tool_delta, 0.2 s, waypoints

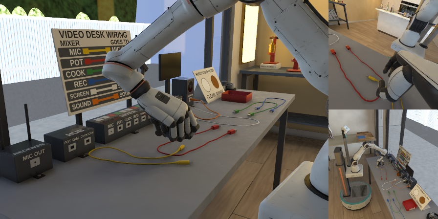R 39 319 872, 14 94 32, 92 -1 -39, 13, tips 24 42 155, 25 92 157, 9 61 105, -14 57 94, -30 55 85. Base. Camera 372, 0 25 97, 100 0 0

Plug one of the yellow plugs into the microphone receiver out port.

R499505516499499502499t501500500i500500500m500500500r500500500l500500500 B500500500
